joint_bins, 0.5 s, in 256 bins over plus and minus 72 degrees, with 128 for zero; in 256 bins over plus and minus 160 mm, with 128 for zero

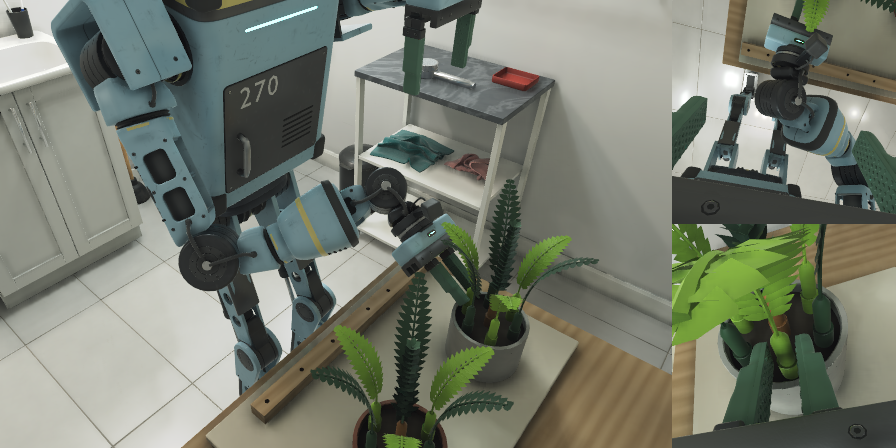R joints 39 8 -50 99 -22 -79 57, 546 -56 127, 86 -9 -51, -11 -99 0, 19. L joints 115 1 -68 72 98 -115 75, 431 -28 455, 0 0 -100, 0 -100 0, 110. Torso joints 508. Base. Camera 770 -639 730, -51 60 -62, 76 65 0

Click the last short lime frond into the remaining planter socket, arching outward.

120 130 122 148 121 114 128 115 128 128 128 128 128 128 128 255 128 128 128 128
